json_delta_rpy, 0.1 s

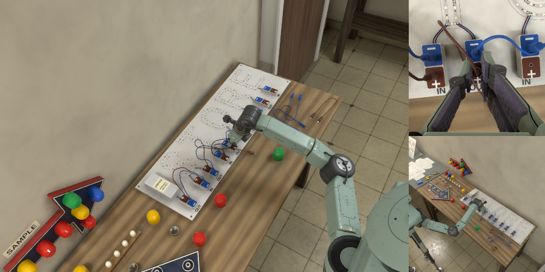R 807 -330 860, 38 -6 -92, -11 -99 2, 11. Base. Camera 296 473 2102, 40 -49 -78, -83 -54 -8

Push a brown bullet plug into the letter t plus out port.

{"arm": {"grip": 0.05}}
